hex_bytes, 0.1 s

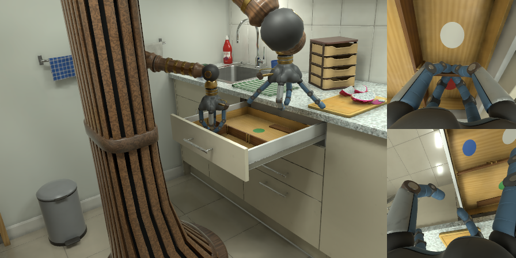R 334 428 1298, 0 100 0, 47 0 88, 49, tips 0 -34 164, 146 0 158, 0 34 163, -145 0 159. L 48 596 1542, -2 100 -1, -16 -1 -99, 7, tips 0 13 178, 13 2 177, -1 -14 178, -15 -3 177. Base. Camera 1413, -3 35 93, 100 8 0

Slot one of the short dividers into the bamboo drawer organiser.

800800800800800800BFC8008008008008008008008008008008008007FC7FE816800800800FFF800800800800800800800800800800800800800800800
